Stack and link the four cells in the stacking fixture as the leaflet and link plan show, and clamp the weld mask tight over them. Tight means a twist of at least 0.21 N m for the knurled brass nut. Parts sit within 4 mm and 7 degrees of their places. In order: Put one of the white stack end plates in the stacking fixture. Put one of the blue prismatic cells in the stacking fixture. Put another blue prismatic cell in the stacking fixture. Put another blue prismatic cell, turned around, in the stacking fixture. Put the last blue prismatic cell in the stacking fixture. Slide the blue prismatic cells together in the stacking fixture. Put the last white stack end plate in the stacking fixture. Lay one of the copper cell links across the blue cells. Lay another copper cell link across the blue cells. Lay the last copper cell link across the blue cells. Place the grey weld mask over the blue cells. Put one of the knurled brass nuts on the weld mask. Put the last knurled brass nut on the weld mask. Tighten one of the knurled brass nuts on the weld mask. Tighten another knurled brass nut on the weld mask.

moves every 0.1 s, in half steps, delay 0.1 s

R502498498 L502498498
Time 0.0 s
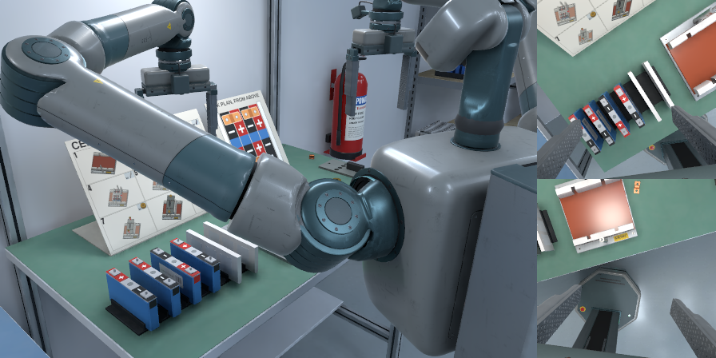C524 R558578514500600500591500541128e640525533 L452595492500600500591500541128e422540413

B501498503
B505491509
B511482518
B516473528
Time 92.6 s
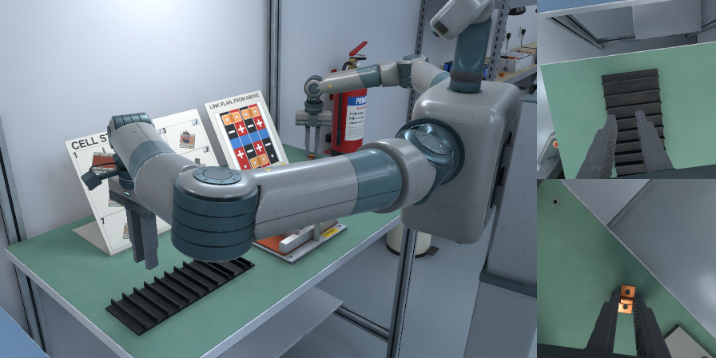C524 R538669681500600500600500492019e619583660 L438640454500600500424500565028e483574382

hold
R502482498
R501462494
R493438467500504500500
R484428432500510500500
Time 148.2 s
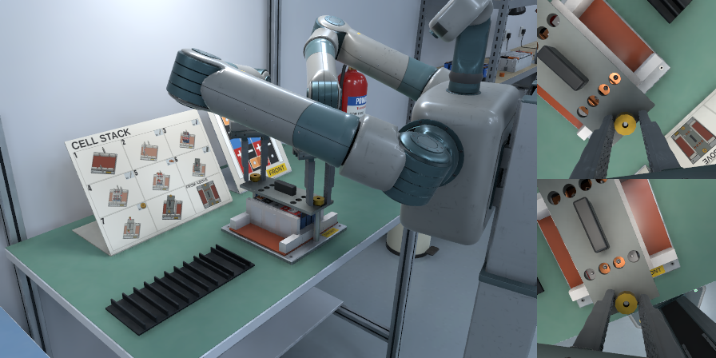C524 R530639523500600500587500550035e541551604 L489639558500600500408500460036e467551479

R502498500500360500500 L502498500500360500500
R502498500500362500500 L502498500500362500500
R502500498500362500500e493536511 L502498498500362500500
R502500498500362500500 L502498498500362502500
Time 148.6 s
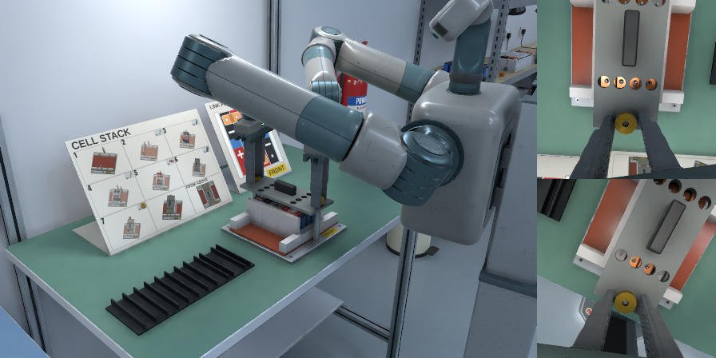C524 R530639523500600500509500600035e539558606 L489639558501600500480500402036e469545480

R502498500500362502500 L502498498500362502500
R502498500500378502464 L504498500500378500464e521466514
R504498500500456500500 L502498500500454500500
R502500500502544500500e502486498 L502498498498540500500
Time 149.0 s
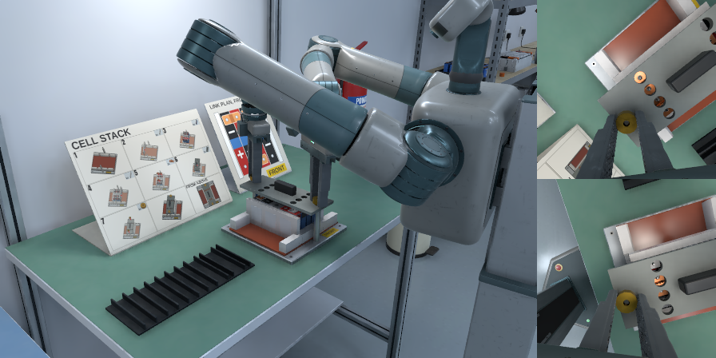C524 R530639523500600499452501588027e538563607 L489639558500600500538500407027e472539481

R502500500502610500500 L502498498500602500500
R502500500502634500500 L502498498500626500500
R502500500500640500500e508468497 L502498498500632500500
R502500502500644500500 L502498496500634500500
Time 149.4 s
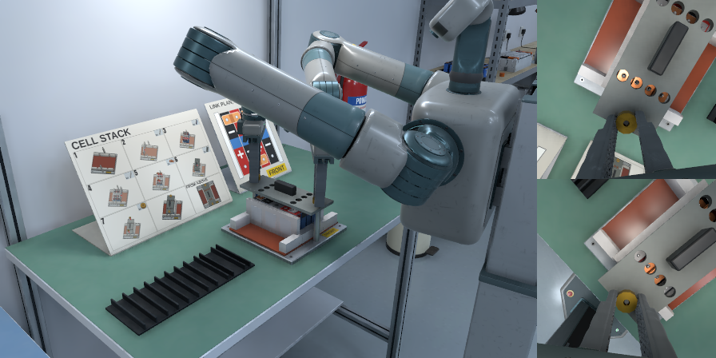C524 R530639523500600500521500598027e539557605 L489639558500600500471500404027e469545480

R502500502500644500500e511462493 L502498496500636500500
R502500502500646500500 L502498496500638500500
R502500502500646500500 L502498496500638500500e488532497
R502500504500648500500e513462493 L502498496500638500500
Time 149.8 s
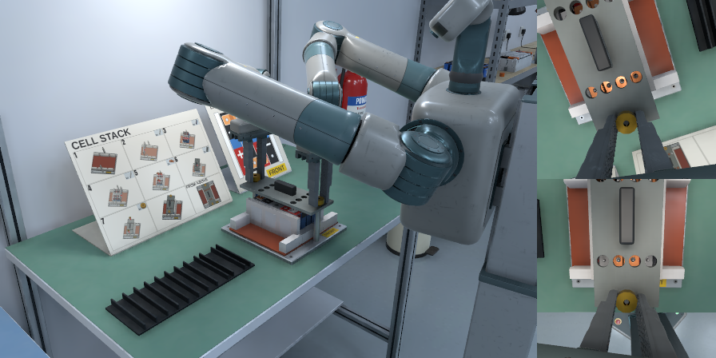C524 R530639523500600500593501536027e541550604 L489639559500600500406500466027e467551479

R502500504500646498500 L502498496500636500500
R502500504500646498500e513456487 L500498496500636502500
R504500504502646498500 L500498496500636502500
R504500504502646500500 L500498496500638502500
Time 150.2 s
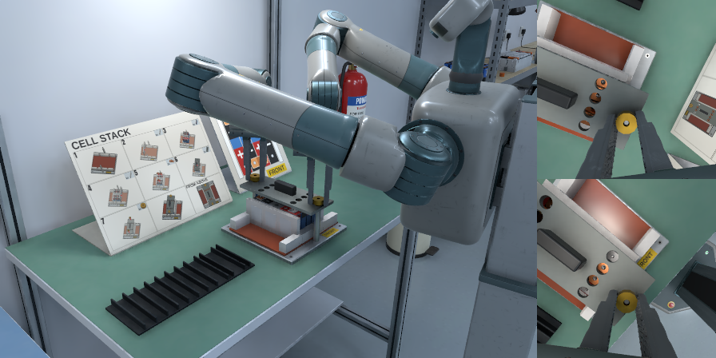C524 R529639523500600499587500451027e543543601 L489639559500600501411500546027e465556478

R504500502502646498500 L500498496498638502500
R504500502502646498500e516452475 L500498496498638502500e492526501
R504500502502646498500 L500498496500636502500
R504500502502648498500 L498498496500636502500
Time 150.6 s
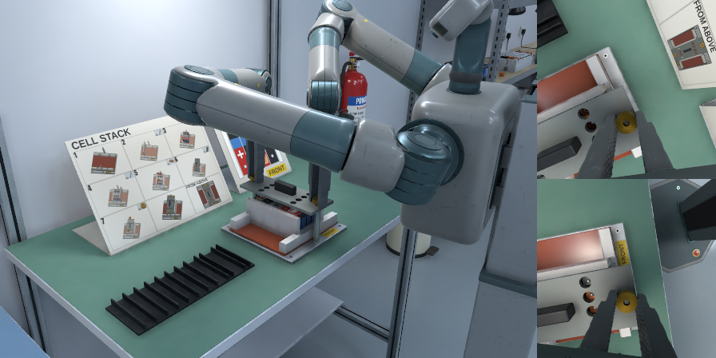C524 R529639523500600499519499402027e545534597 L489640558500600500475500597027e463561478

R504500502500648500500 L498498496500638502500e494524499
R504500500500646500500 L498498496500638502500
R502498502502610500500e517456469 L498498498500638502500
R502498502 L500498498500634502500
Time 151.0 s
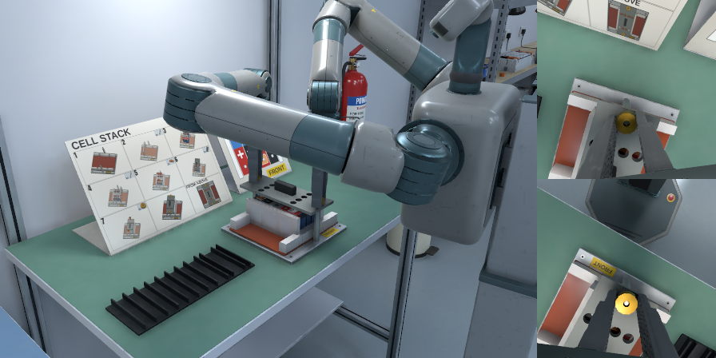C524 R530640523500600500450499414029e548526591 L489640558500600500545499589028e462565478

R502498502500522500500 L500498498498602502500
L500498496498558500500
R502498502500502500500
hold
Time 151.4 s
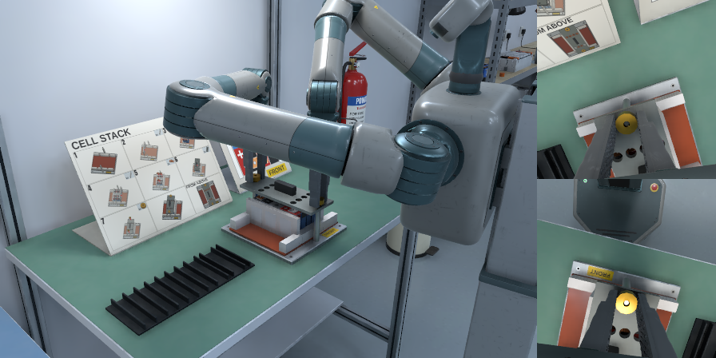C524 R530640523500600499442500419027e549524590 L489639558501600500580499560030e462567478

L500500498500500502500
hold
hold
R502498502502540500500 L500500498500538502500e500500500
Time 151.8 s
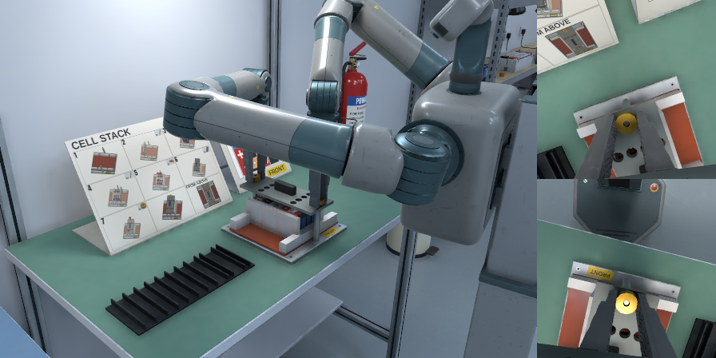C524 R530640523500600499441500419027e549524590 L489639558500600500580499559029e462567478

R502498502502572500500 L500500498500570502500
R504498500500570500500 L500500496498568500500
R504498500500540500500 L500500496498538500500
hold
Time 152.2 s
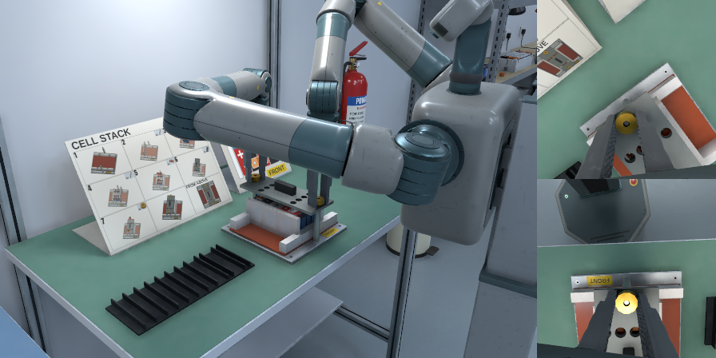C524 R530640523500600500418500442029e551520587 L489639558501600500595499531028e462568478

hold
hold
L500500498500540502500
L500500498500572502500
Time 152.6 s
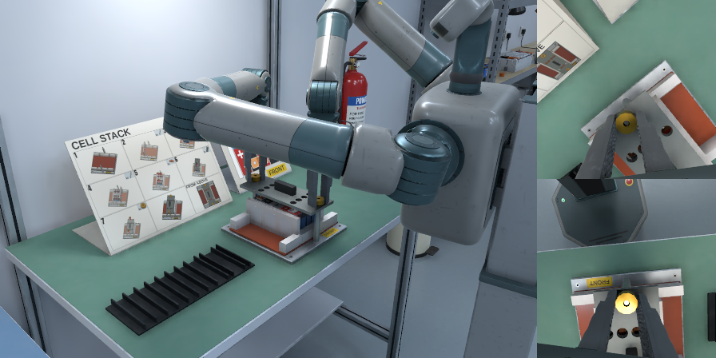C524 R530640523500600500418500443029e551520587 L489639558501600500597499525029e462568478

L500500498500570502500
hold
L500498500500514500500
hold
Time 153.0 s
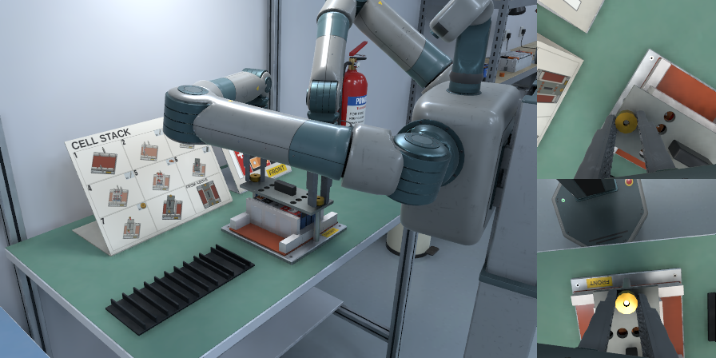C524 R530640523500600500418500443029e551520587 L489640558500600500600500495030e462570478

hold
R502498502500502500511 L500498500500500502511
hold
hold
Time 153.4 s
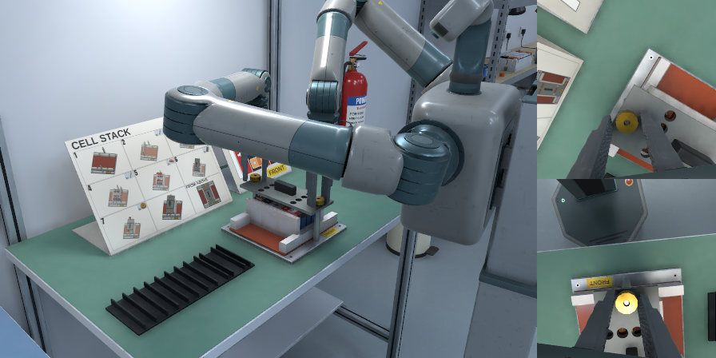C524 R530640523500600500417500444040e551520587 L489640558500600500600500495041e462570478

hold
R504496498 L504496500
R504482498 L504480500
R504462500 L502458500
R505426507 L490420499500494500500e507454493
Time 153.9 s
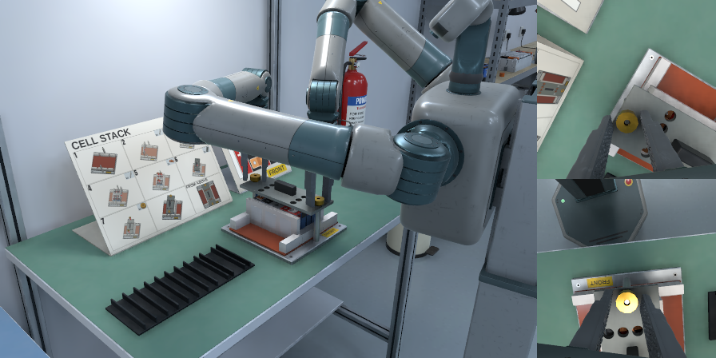C524 R530637523500600500417500444040e552519588 L489637558500600500600500495041e462568478

R512396519 L474392498500484500500e511438491
R526378543 L434392494500464500500e508442479
R542382570 L396414490500446500500e504460474
R557406600 L363454487500430500500e499484472
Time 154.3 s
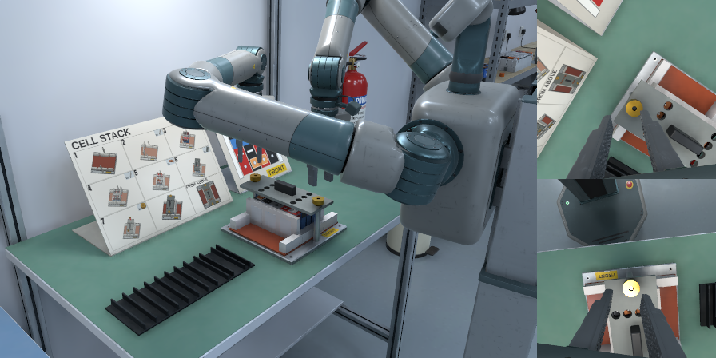C524 R532621527499600500417499444040e565511598 L482621557500600500600500508041e463558474

R565432619 L348488488500422500500
R572452631 L347510486500420500500
R576464636 L357516487500424502500
R580468638e638532613 L387514487500440502500
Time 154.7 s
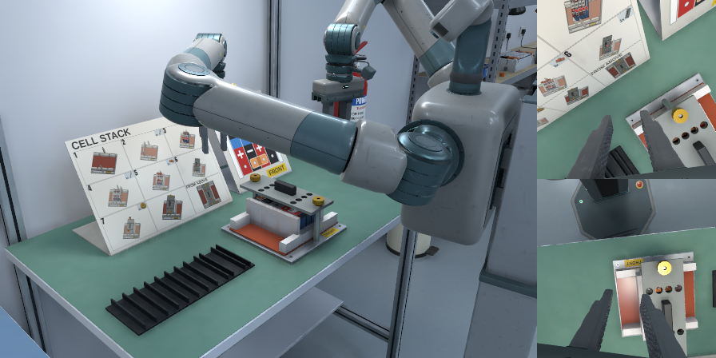C524 R543608548499600499417499444040e588512619 L455619556501600500586499552041e462560471

R580470636e645542604 L423510491500460502500
R576470630 L460504494500480502500
R569474619
R554480593 L498500500
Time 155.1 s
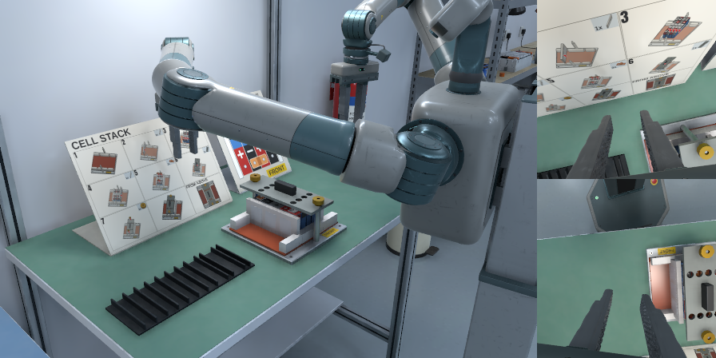C524 R556603571499600499417499444040e614520636 L442620554501600500571499570041e462561472

R536486564 L500500500500500502500
R519492532 L500500498
hold
hold
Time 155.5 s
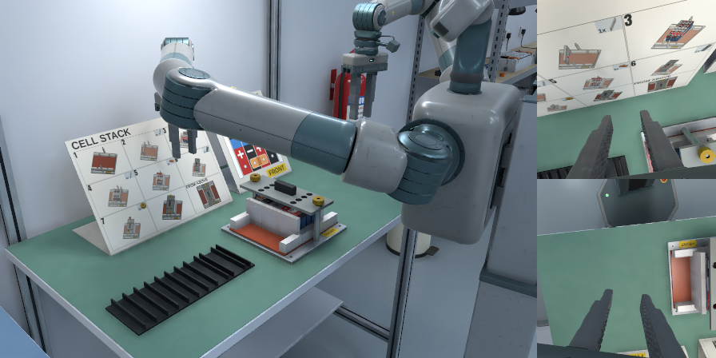C524 R563601582499600499417499444040e624526641 L442620555500600500571500571041e462561472

hold
hold
hold
hold
L502500498
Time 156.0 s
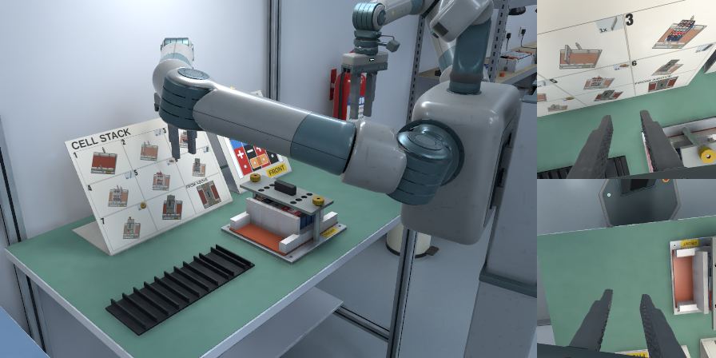C524 R563601582500600500417500444040e623525641 L442621555500600500571500571041e462561472

L504500498
hold
hold
hold
hold
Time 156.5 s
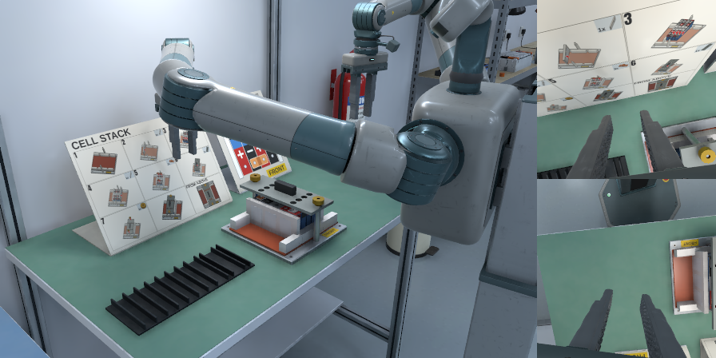C524 R563601582500600500417500444040e623525641 L442621555500600500571500570041e462561472

hold
hold
hold
hold
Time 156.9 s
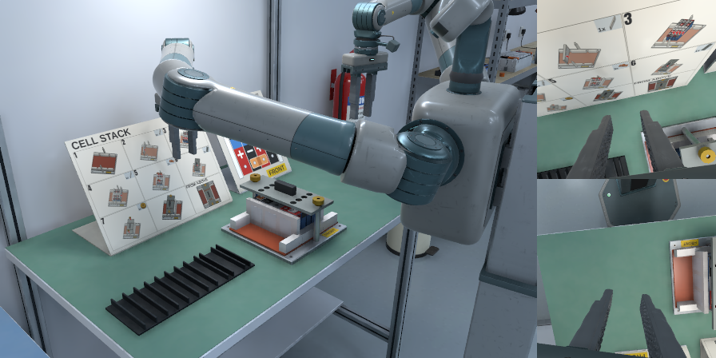C524 R562601582500600500417500444040e623525641 L442621555500600500571500571041e462561472

hold
hold
hold
hold
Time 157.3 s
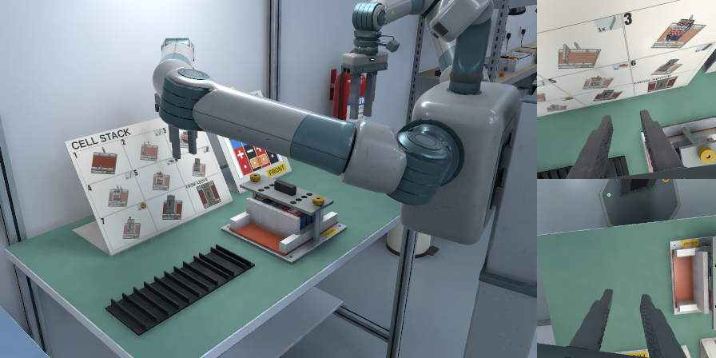C524 R562601582500600500417500444040e623525641 L442621555500600500571500571041e462561472

done
